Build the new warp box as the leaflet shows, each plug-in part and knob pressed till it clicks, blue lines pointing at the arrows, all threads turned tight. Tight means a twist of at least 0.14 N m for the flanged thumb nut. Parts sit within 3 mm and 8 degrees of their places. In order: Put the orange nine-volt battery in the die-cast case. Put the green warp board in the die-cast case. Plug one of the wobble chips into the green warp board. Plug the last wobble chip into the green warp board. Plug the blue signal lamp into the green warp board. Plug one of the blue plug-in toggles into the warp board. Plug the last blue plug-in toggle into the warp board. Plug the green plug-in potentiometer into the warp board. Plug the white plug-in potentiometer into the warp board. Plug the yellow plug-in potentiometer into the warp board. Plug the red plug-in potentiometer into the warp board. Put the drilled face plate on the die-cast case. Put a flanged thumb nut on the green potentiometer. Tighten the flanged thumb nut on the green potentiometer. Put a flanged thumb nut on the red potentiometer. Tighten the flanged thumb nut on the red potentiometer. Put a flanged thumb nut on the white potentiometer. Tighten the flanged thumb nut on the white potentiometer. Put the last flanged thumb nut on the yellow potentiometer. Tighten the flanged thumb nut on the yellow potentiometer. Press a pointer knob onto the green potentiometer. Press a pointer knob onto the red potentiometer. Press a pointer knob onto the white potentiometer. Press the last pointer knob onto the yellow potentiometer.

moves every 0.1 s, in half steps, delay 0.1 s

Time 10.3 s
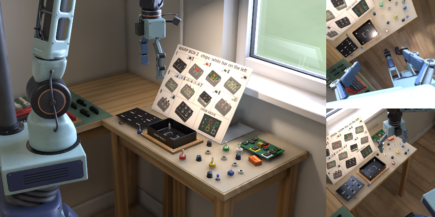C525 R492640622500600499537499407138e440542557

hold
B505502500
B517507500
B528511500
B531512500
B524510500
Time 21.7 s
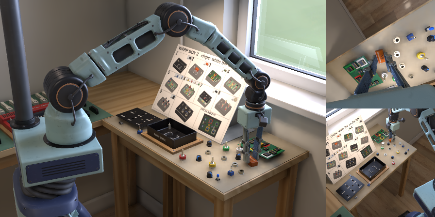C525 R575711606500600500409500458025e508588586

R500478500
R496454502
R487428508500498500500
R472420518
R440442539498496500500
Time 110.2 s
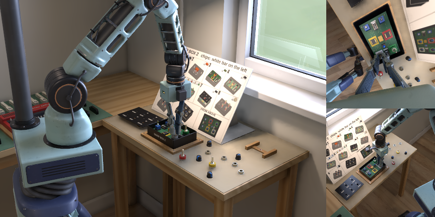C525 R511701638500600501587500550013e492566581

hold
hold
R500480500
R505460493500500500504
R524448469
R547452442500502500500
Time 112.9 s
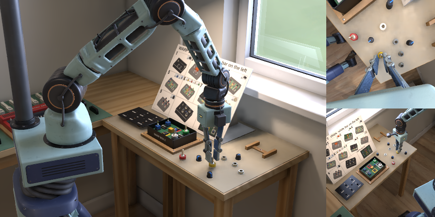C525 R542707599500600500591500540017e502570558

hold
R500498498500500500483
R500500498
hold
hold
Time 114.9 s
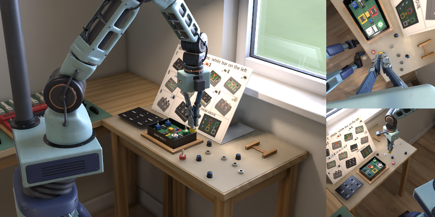C525 R526684619501600500590499543004e487557564

R426502590502498502500
R426506590
R431512583500498500500
R449536559500498500500
R472556534
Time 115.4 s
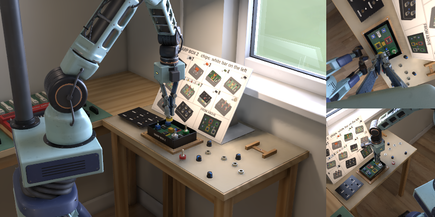C525 R505687645500600499589500545004e484559580

R490558513
R498544504
R500524500
hold
hold
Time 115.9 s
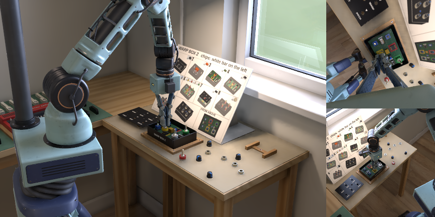C525 R502698648500600500589500545004e488565588

hold
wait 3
R502502500
R502504500
R502504500
hold
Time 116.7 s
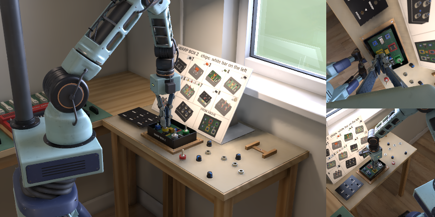C525 R503699648500600500589500545004e488565588

R500504500
R500506500
R500508500
R500508500
hold
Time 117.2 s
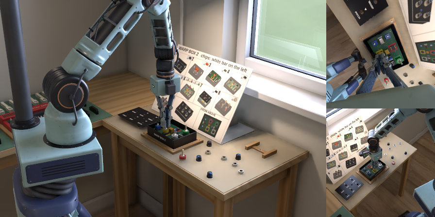C525 R503700648500600500589500545004e488566589

hold
R500512500
R500520500
R500526500
R502526500
R502526498
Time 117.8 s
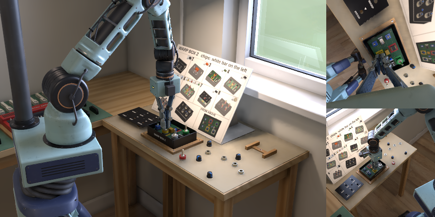C525 R502701648501600500589500546004e489566590

hold
R502526498
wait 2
R502520498
R502514498
R502510498
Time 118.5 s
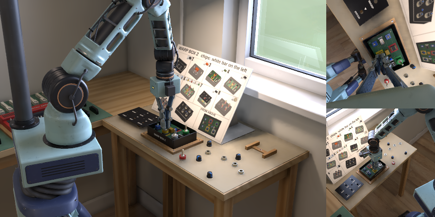C525 R502701648500600500589500546004e489567589

R502506500498500500510
R502504500498500500506
R502502500500500500500
R500496500
hold
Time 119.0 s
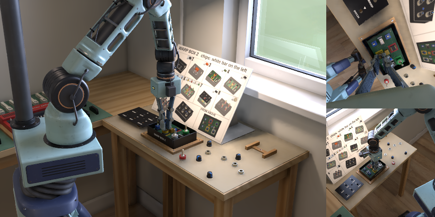C525 R503701648500600500589500545012e489567589

hold
hold
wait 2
R500484498
R501466494500500500505
R511452474e491474459
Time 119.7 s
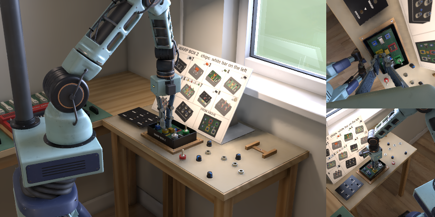C525 R503699648500600500589500545012e488566589

R522450449500498500500
R533468421500496500500
R539488403500494500500
R544500396500492500500
R542506400498490500500
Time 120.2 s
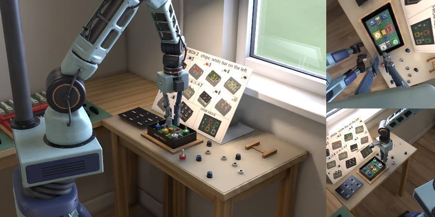C525 R510690629500600501587499549017e485558574

R536522417498492500500
R527538436498494500500
R514544464498494500500
R507538487
R500522498
